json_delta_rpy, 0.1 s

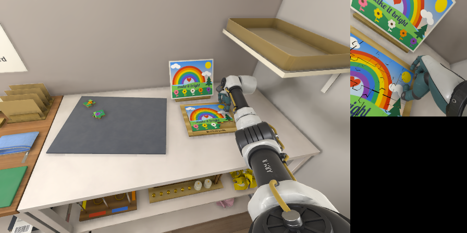R 516 -689 11, -3 2 -100, 89 -44 -4, 29, tips 16 16 107, 17 77 108, 7 44 65, -10 42 57, -22 40 52. Base. Head -35 38. Camera 107 -56 579, 58 -45 -68, -58 -81 5

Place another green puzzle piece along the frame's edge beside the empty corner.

{"arm": {"position": {"x": 0.1, "y": 0.0, "z": 5.0}, "rotation": {"roll": -0.2, "pitch": -0.4, "yaw": -0.5}, "middle": {"middle_x": 0.0, "middle_y": 0.0, "middle_z": 2.7}, "ring": {"ring_x": 0.1, "ring_y": -1.1, "ring_z": -0.7}, "little": {"little_x": -1.0, "little_y": -0.1, "little_z": -1.0}}}
